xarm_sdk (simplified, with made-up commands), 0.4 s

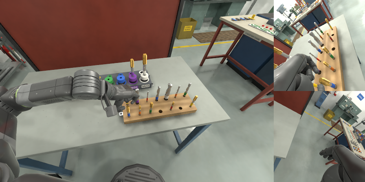R 327 -509 354, 0 0 -100, 100 0 0, 96, tips 15 -12 123, 21 106 124, 4 106 125, -13 107 122, -28 104 102. L 354 106 112, 3 -3 -100, -73 68 -5, 16, tips 17 -25 106, 17 -69 108, 6 -43 74, -10 -40 66, -21 -39 60. Base. Head 11 46. Camera 90 13 528, 65 13 -75, 18 -98 -1
right.set_servo_cartesian([326.6, -508.7, 353.9, 179.8, -0.1, 90.0])
right.set_gripper_position(850)
right.move_thumb(14.9, -12.0, 123.1)
right.move_index(21.1, 105.6, 124.2)
right.move_middle(3.9, 106.3, 125.3)
right.move_ring(-12.5, 106.7, 121.6)
right.move_little(-28.2, 104.4, 102.2)
left.set_servo_cartesian([354.3, 105.6, 112.0, -177.3, -0.1, -133.1])
left.set_gripper_position(144)
left.move_thumb(16.9, -24.9, 106.0)
left.move_index(16.9, -68.9, 108.1)
left.move_middle(6.3, -43.4, 74.3)
left.move_ring(-10.0, -40.2, 65.7)
left.move_little(-21.2, -38.8, 60.0)
base.move(0.0, 0.0, 0.0)
head.move(10.5, 46.2)

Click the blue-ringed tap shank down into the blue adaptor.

right.set_servo_cartesian([326.6, -508.7, 353.9, 179.9, -0.1, 90.0])
left.set_servo_cartesian([353.7, 106.4, 94.6, -177.3, 0.0, -133.1])
left.set_gripper_position(67)
left.move_thumb(17.9, -29.5, 106.5)
left.move_index(17.5, -60.7, 107.9)
left.move_middle(6.3, -43.6, 73.9)
left.move_ring(-10.0, -40.2, 65.3)
left.move_little(-20.9, -38.6, 59.9)
